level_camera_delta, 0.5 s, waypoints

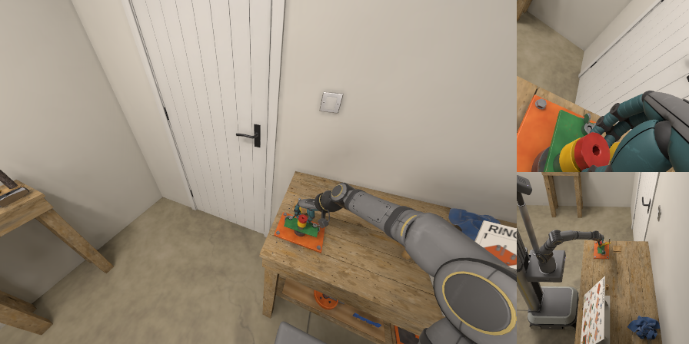R 173 540 426, 0 100 0, -66 0 75, 24, tips 8 20 104, 20 57 105, 4 56 105. Base. Camera 642, 0 60 80, 100 0 0

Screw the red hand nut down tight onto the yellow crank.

R501500501500495500485t513523493i498488496m500491497 B500500500
